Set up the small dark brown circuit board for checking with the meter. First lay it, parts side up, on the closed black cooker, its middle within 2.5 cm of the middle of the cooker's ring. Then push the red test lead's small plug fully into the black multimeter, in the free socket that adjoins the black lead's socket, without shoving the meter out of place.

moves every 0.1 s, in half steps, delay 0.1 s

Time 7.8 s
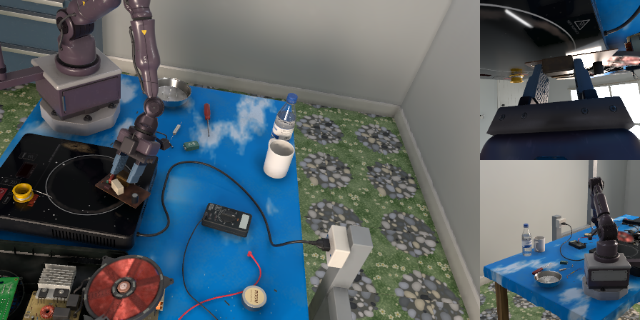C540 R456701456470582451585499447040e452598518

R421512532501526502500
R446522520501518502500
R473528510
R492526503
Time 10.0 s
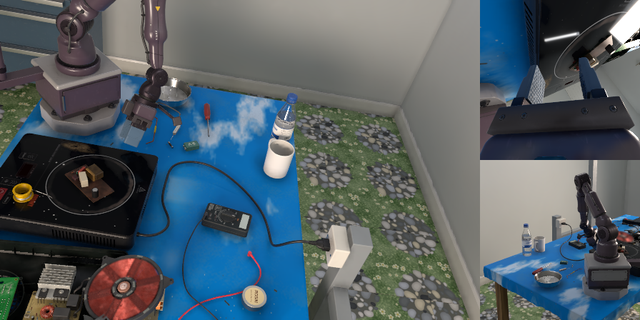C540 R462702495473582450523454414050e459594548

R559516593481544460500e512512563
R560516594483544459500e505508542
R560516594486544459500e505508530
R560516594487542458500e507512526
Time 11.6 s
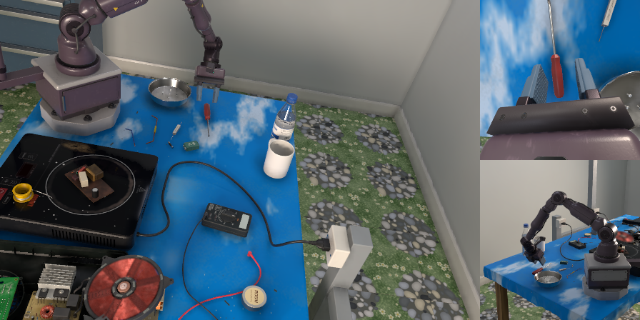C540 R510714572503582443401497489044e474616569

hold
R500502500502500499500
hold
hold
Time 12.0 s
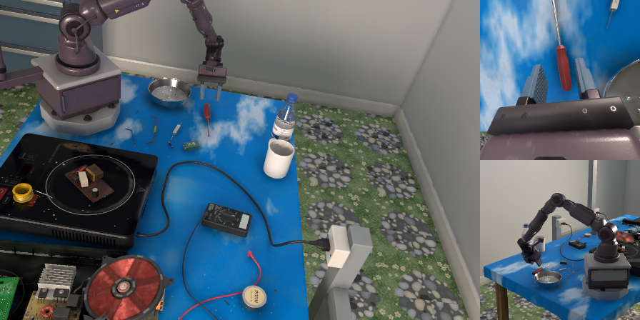C540 R511715574505582443400500492044e474617569

R502512499e508512495
R502526499e516526488
R499536498e519534485
R498538501e519538485
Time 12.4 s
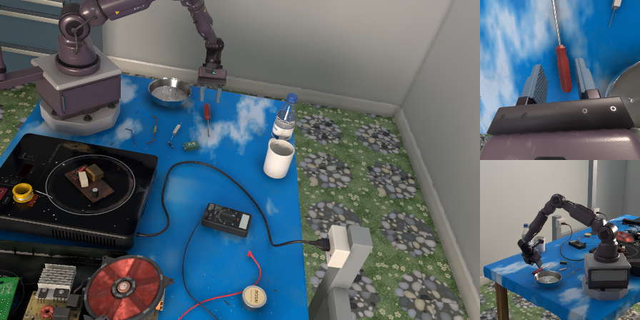C540 R511718574505582443400500492044e477621566

R500536500e518538484
R500532500e515534486
R500518500e508520490
R500506500
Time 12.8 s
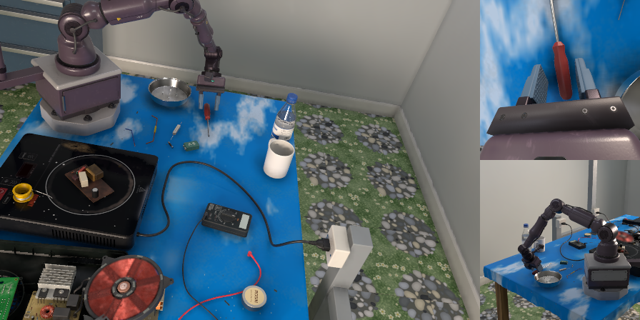C540 R511726574505582443400500492044e480628564

hold
hold
R500500500500500500460
R500500500500500500460
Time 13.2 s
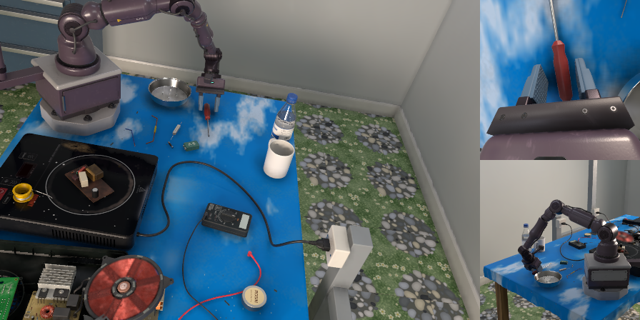C540 R511726574505582443400500492032e480628563

R500500500500500500469
hold
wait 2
R500480500
R500458500
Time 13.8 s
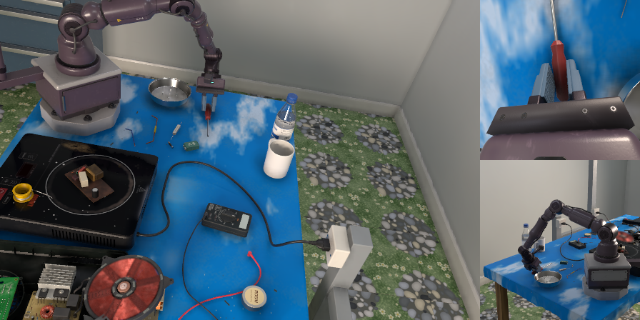C540 R511725574505582443400500492021e480627563

R500432500
R500414496
R504406476500502493500
R509412454501506487500e464430459
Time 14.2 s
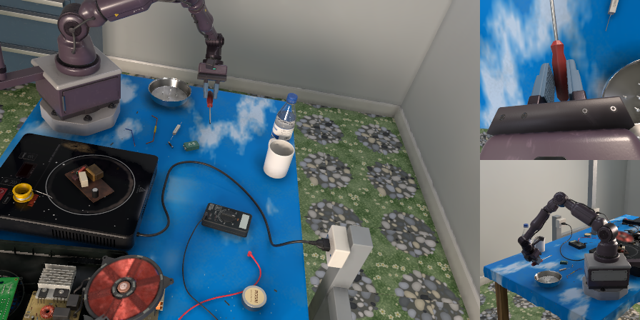C540 R512707572507582443400503492021e474613560

R513432428503508479500e462436448
R517452404506510472500
R518464391508512469500
R519468388510512467500
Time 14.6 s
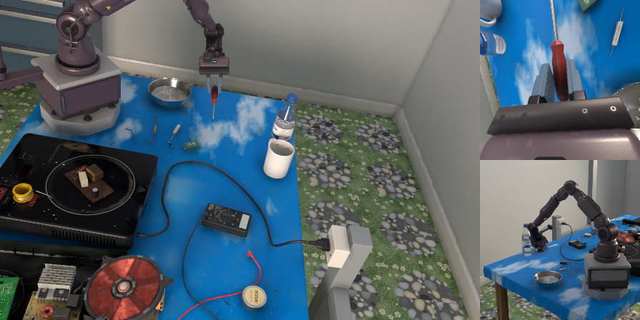C540 R515695553519582446402522500021e465600548

R519470388511512469500
R519470388515512471500
R519470388518512472500
R519470388519512471500
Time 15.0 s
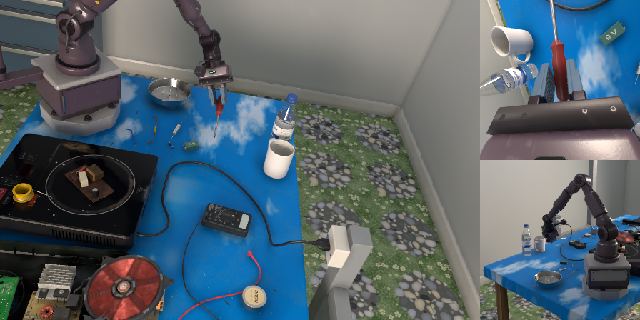C540 R520688525534582454411544514021e455593538

R520470390519516471500
R519474393520518473500e471494452
R518480413515516476500
R513488432511514481500e497500492
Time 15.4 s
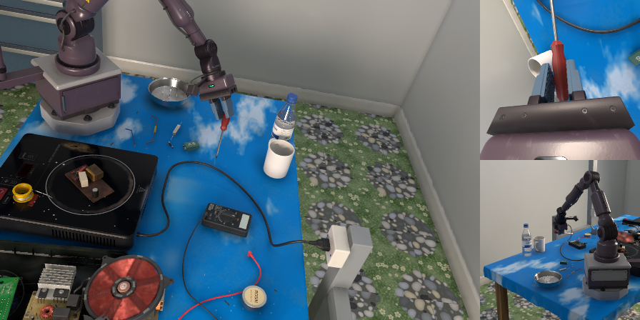C540 R524683504545580461424557531021e449591529

R512492445511514484500e512500526
R513490446513516482500e518502531
R516490443510520479500e526508533
R516492435511522476500e532516527
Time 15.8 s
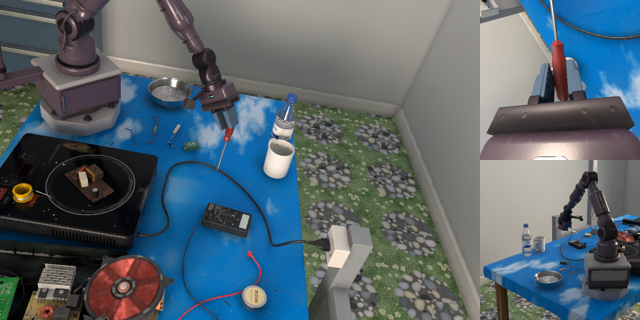C540 R526682493550578462435563543021e453592534

R519492433512524474500
R521494425516530469500
R525496413517536460500
R528498403519542455500e537544476
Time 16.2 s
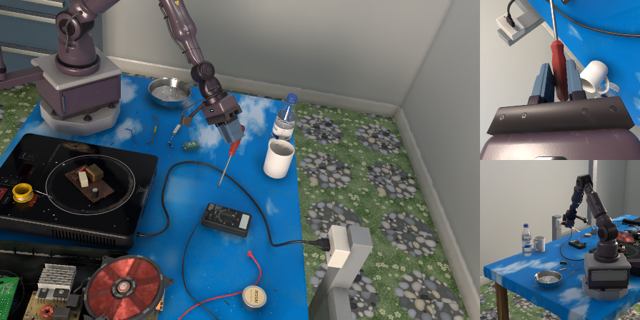C540 R531681477559569458463569563021e460598535

R531500407518544450500e532546465
R527504409518544450500e527548457
R527506412520540449500e521550451
R527506412520538447500e511554439
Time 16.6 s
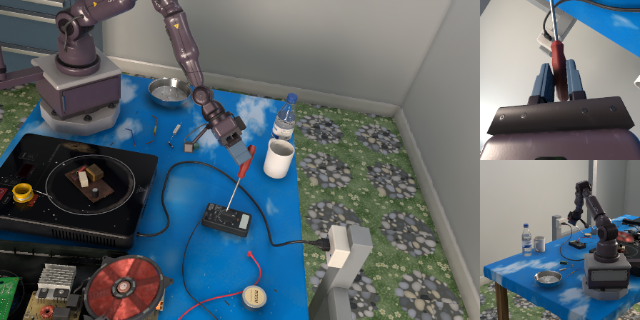C540 R538681454567551446517561577021e466608526

R528506411521536444500e502558430
R528508411521532444500e495564422
R529512412522530445500e488576418
R531522418519524452500e486588423
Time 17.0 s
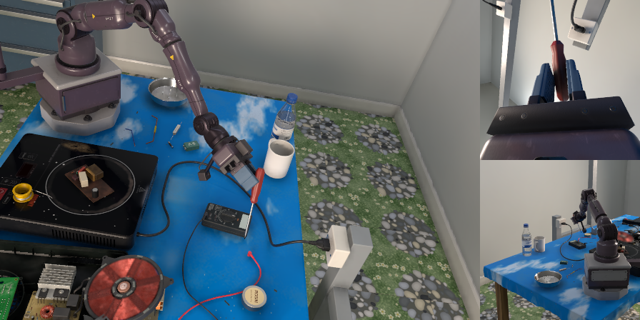C540 R544683437570534437552538577021e465622510

R533536433512514466500e492602439
R529544453507508481500e495602458
R523544469e497588476
R515532483
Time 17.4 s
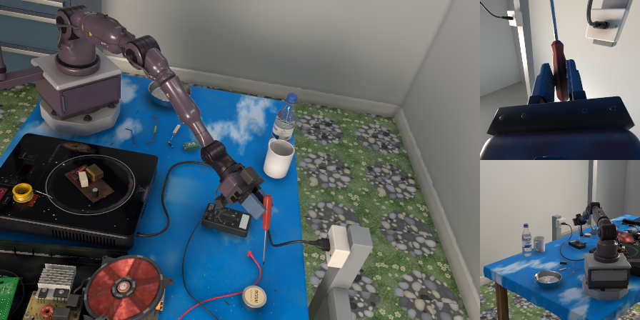C540 R550691426569526433563524574021e464643500

hold
hold
R500500500
hold
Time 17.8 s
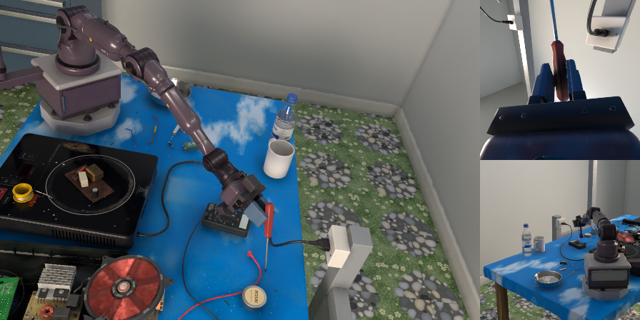C540 R550692425570526433563524574021e464646500

hold
R500512496
R498522494
R493522497501500502500
R488516500504500502500
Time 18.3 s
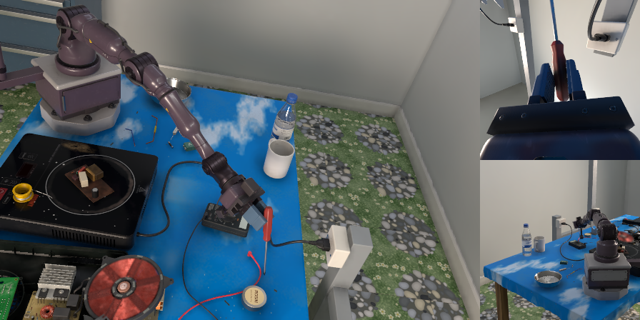C540 R550696424569527433562524574021e464650500

R483506506506502506500
R476500511508502509500
R470496512508502509500
R469496511510502508500
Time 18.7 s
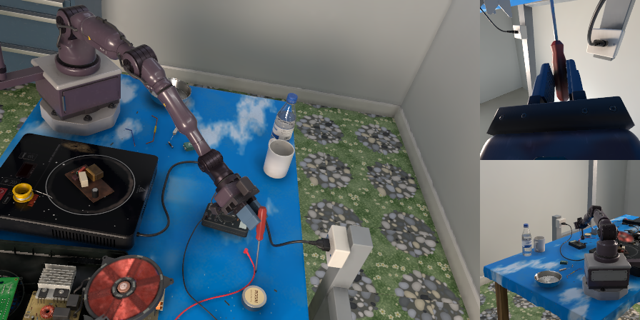C540 R544696427567534434562523575021e462641499

R474494512510502508500
R479496511508502509500
R485498507
hold
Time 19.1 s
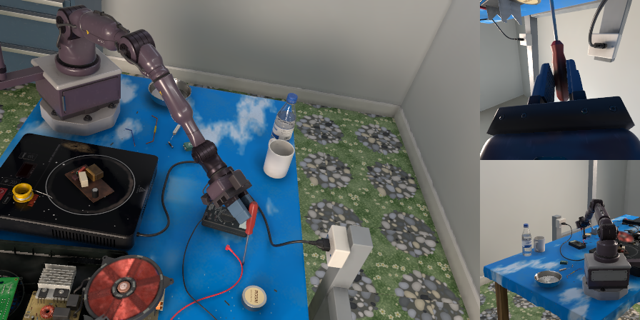C540 R540696428564541435562522575021e461633499

hold
hold
R490500504501500502500
R479498508505500504500
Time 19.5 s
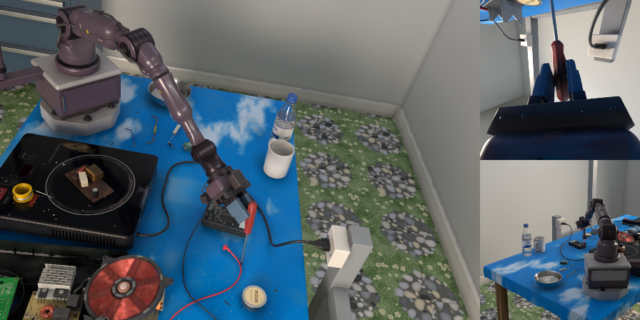C540 R539696429564541435562522575021e461633499

R473498510505502504500
R473498510505502504500
R478494510503502505500
R484488508503502505500
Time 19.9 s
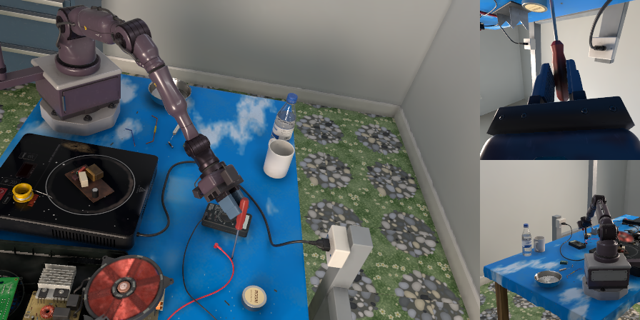C540 R534695431562545436562522575021e458626500

R494476506504500502500
R502464506
R504458507501498502500
R503462508502498503500
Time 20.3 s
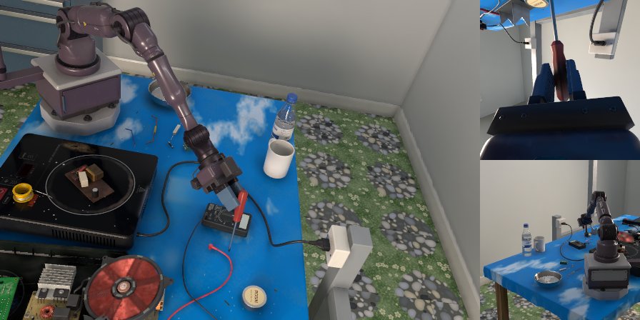C540 R534688433562547437561521576021e457620502

R499478506
R499492503500500500500
hold
hold
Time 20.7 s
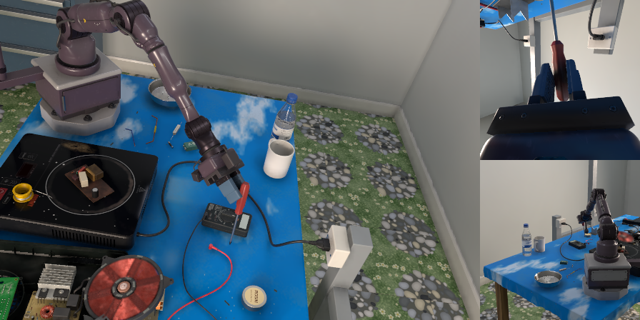C540 R533685433561548438561521576021e457618503

R494486509
R486470519499498503500
R483464540494490513500
R482470561487478527500
R488484574482468538500
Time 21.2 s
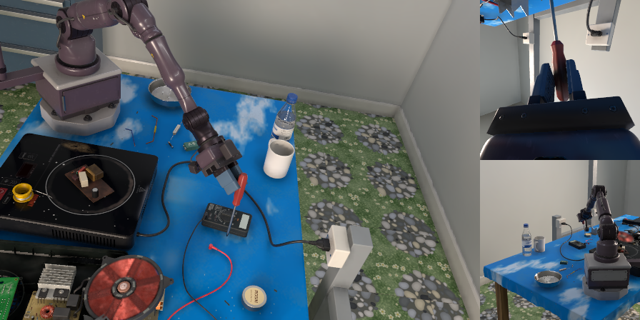C540 R530679442561551440552531580021e454608509

R490498577479460545500
R492504581478456547500
R492502581477456546500
R495502581478454543500
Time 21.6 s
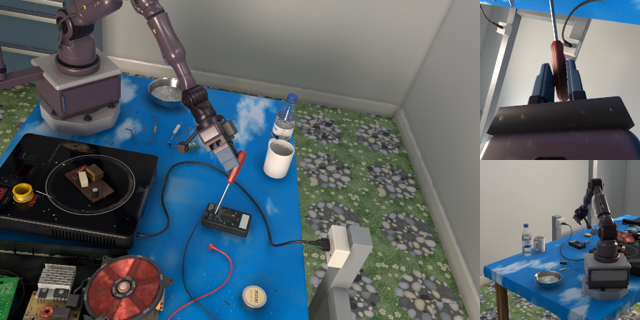C540 R528678457560561449517553583021e455600520

R495504581479452542500
R492504581479452542500
R492504584478452540500
R492506591477452538500
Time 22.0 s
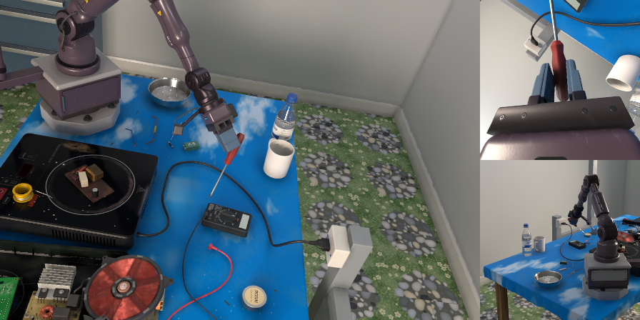C540 R527679474556572458470564571021e454594530

R489510597475452539500
R487512606474456538500
R486514611475460535500
R484518612477466534500e504500599
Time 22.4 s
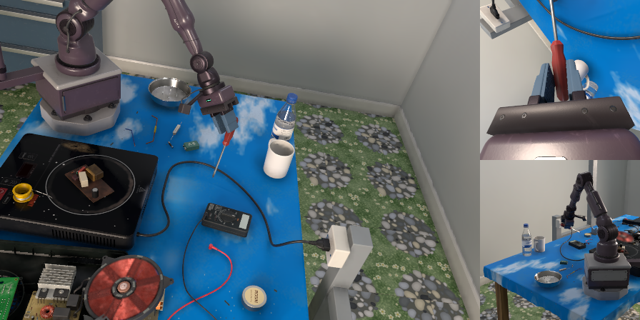C540 R524681496548579462432561542021e455591548

R484520608477472531500e501504590
R487518591482482524500e497504559
R490516573486490519500e495500525
R490514563488492515500e496498505
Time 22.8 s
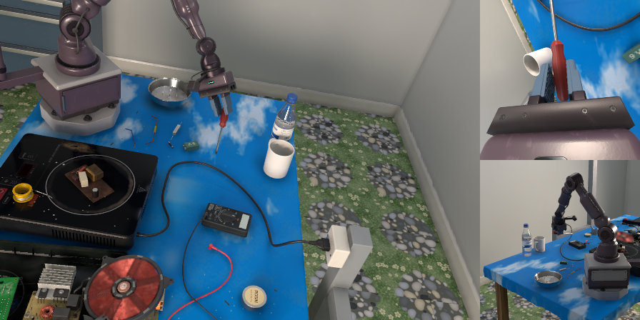C540 R521685518538582457415549519021e455592562

R489516571487490518500e499500503
R486522592485490524500e507506503
R482526606484490527500e514512500
R482526609485488529500e526520495
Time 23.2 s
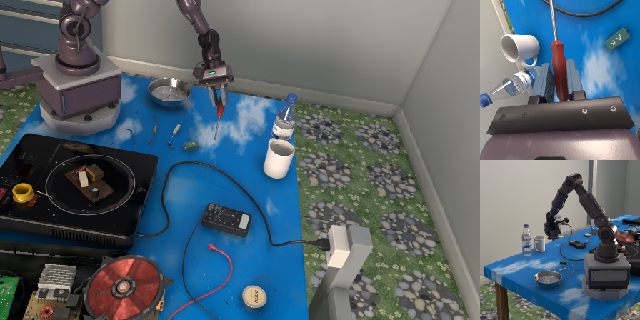C540 R517690538527582449406535507021e456593562

R482526609487488532500e533528493
R480526610490488533500e543540494
R481534607492488531500e552552495
R484548601493490530500e556566507
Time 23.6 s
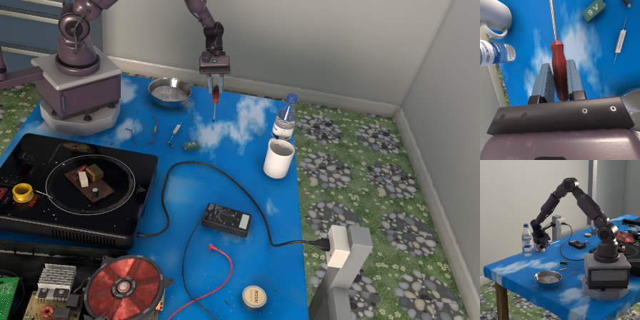C540 R514695559514582445401515497021e465601561

R487568580496492524500e558578513
R492592548499494513500e552582514
R496600519500498504500e545582504
R497590507501498502500e534572502
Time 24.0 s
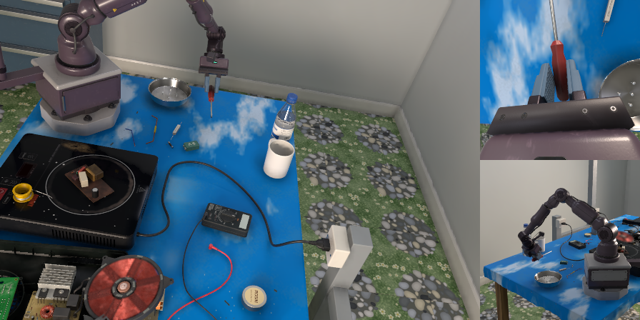C540 R512712574505582443400500492021e476619564

R500568500e522552505
R502548499
R500528500
hold
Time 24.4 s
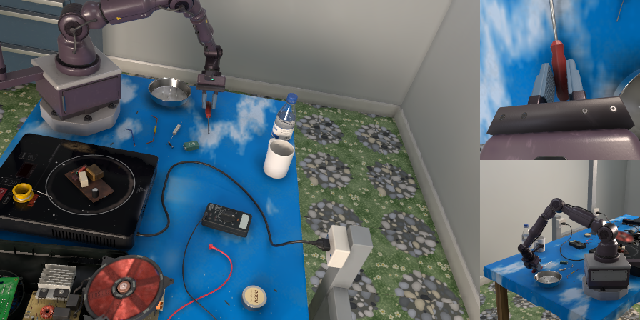C540 R511725574505582443400500491021e480627565

R500502500500500500521
hold
hold
hold
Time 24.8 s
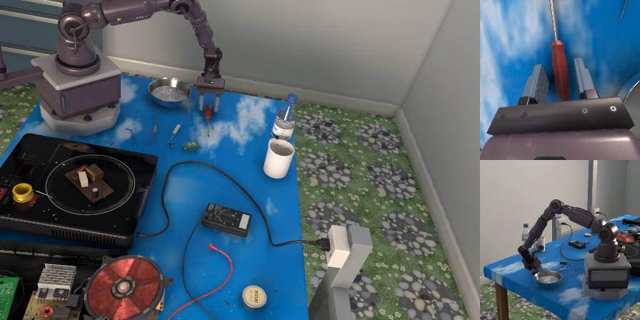C540 R511726574505582443400500491042e480627565

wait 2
R500480500
R500460496
R501444476500496500500
R504440450500490500497
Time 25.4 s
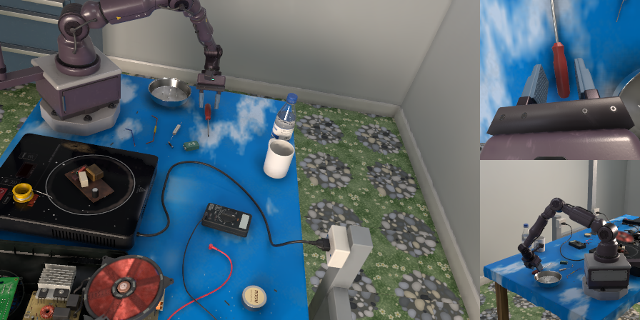C540 R511720573505582443400500491042e478621563

R507458417497484499500
R508484393497480499500e486464440
R509496380497478499500
R509498380498478501495
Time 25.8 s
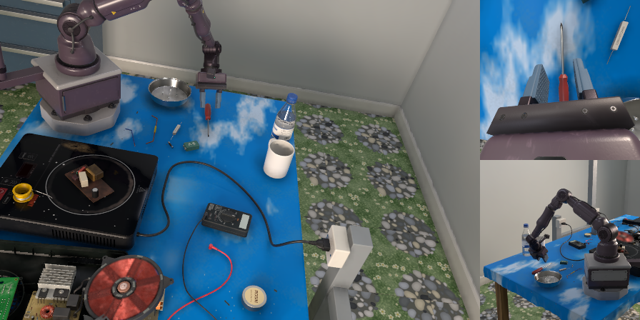C540 R513713554513581443402500478039e474611550

R508498383498478501500
R508498383497478499500
R507498381497476499500
R507498381497476499496
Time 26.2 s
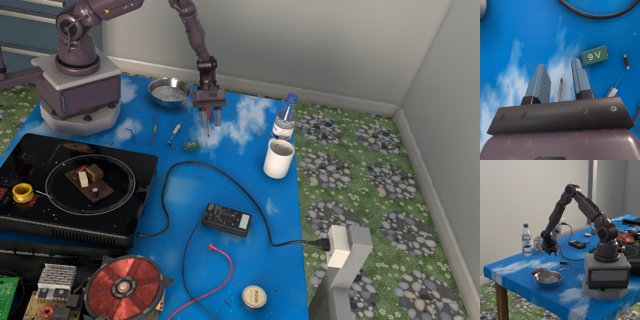C540 R515713528523580445408500462034e470607539

R508496383499478498500
R508496383499478498500
R509498380499478498500
R508498383497478499496
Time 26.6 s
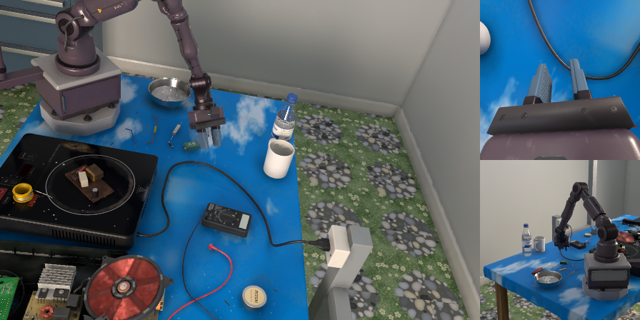C540 R517712502532580449416500446030e466607527

R508498383497478499500
R508498383499476498500
R507498381498476497500
R508498383498478497496
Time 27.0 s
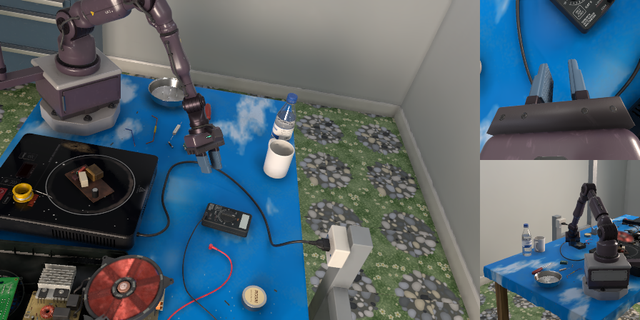C540 R518712477541579455426500432026e460611512

R509496385499478498500
R509496385499476498500
R508496383498478497500
R509498385498478497496
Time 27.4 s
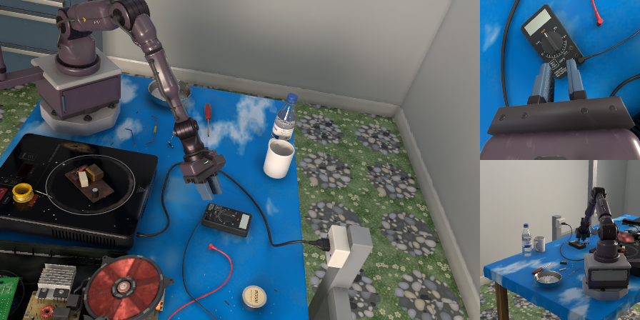C540 R520711451550578462439500421022e454620499

R512506393499480498500
R514518408499482498500
R514530444501488497500
R511536476
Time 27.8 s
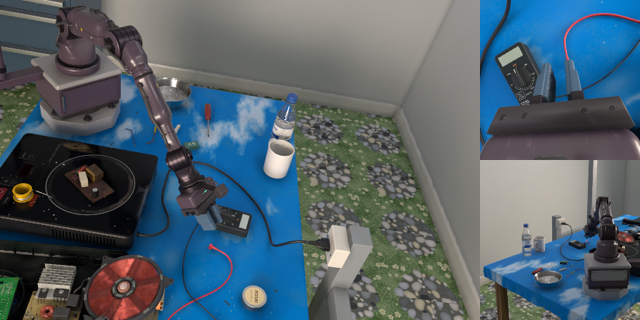C540 R522714430555577469451499413018e454637493

R511524495
hold
hold
R501500502
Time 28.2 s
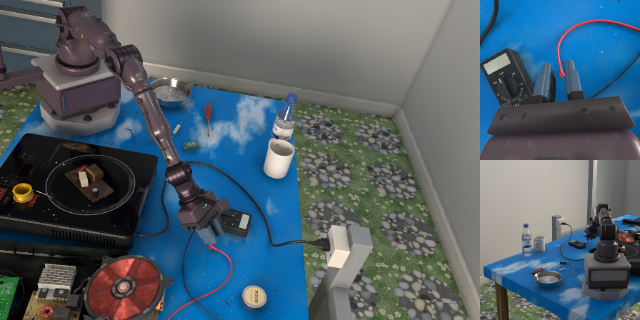C540 R523718428556577470452500412018e455641492

R501502502
R504514500
R508528497
R510534496500502500500
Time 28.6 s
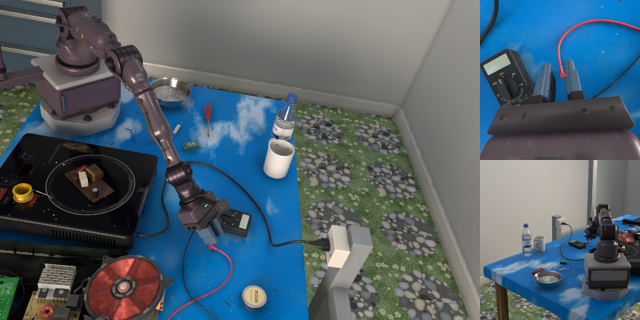C540 R524720428556577469452500412018e456645492

R507530496
R504518500
hold
R500500500
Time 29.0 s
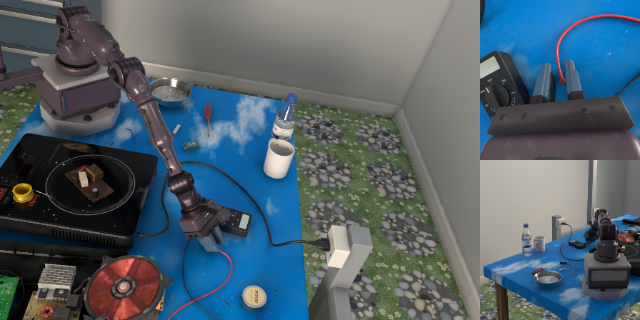C540 R525725428556577469451500413018e457650493

R500500500500500500482
hold
hold
hold
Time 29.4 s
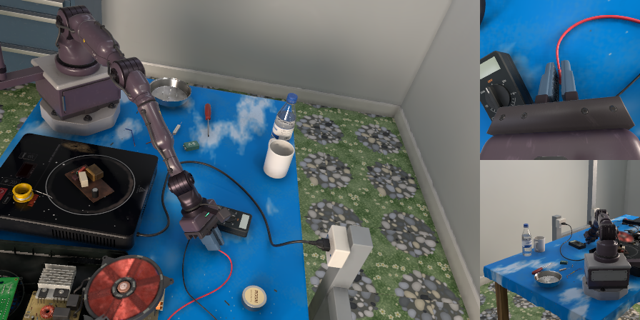C540 R525725428556577469451500413008e457650493

hold
hold
R495482503
R491462508
R490440521
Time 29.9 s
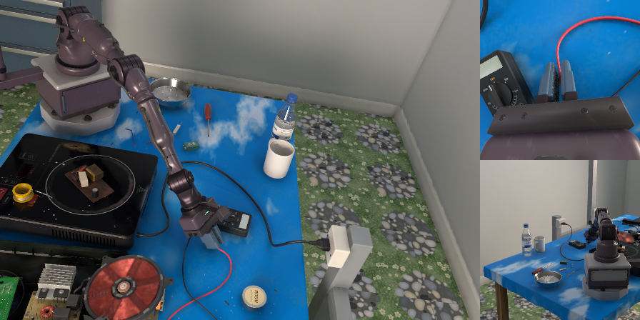C540 R524721428556577469451500413008e456644493

R491432534
R494438535
R495456529
R498476515
